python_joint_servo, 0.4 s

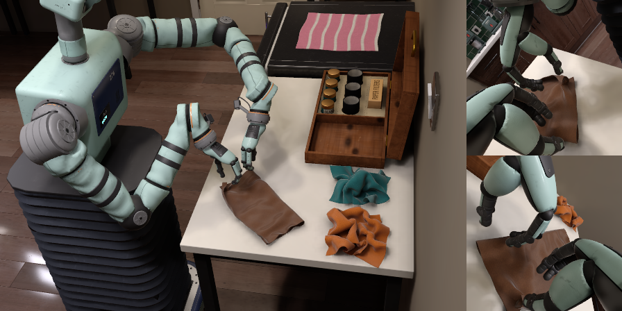R joints 32 -2 -42 113 49 -162 133, 406 -12 54, 0 0 -100, 92 -38 0, 31, tips 13 18 105, 18 61 106, 3 61 105. L joints 73 49 -74 96 121 -59 -30, 454 58 52, -1 0 -100, 12 99 -1, 26, tips 12 -20 105, 18 -59 106, 3 -59 106. Torso joints 242. Base. Camera 770 -1158 1087, -22 75 -62, 97 21 -10
right.servo_j([0.550, -0.041, -0.734, 1.979, 0.855, -2.836, 2.318])
right.gripper.move(0.031)
right.move_thumb(0.013, 0.018, 0.105)
right.move_index(0.018, 0.061, 0.106)
right.move_middle(0.003, 0.061, 0.105)
left.servo_j([1.277, 0.859, -1.296, 1.683, 2.109, -1.036, -0.530])
left.gripper.move(0.026)
left.move_thumb(0.012, -0.020, 0.105)
left.move_index(0.018, -0.059, 0.106)
left.move_middle(0.003, -0.059, 0.106)
torso.move(0.242)
base.move(0.000, 0.000, 0.000)

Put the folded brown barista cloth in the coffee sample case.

right.servo_j([0.547, -0.042, -0.731, 1.985, 0.854, -2.840, 2.316])
right.gripper.move(0.030)
right.move_thumb(0.012, 0.018, 0.105)
left.servo_j([1.279, 0.853, -1.296, 1.677, 2.108, -1.037, -0.529])
left.move_middle(0.003, -0.059, 0.105)
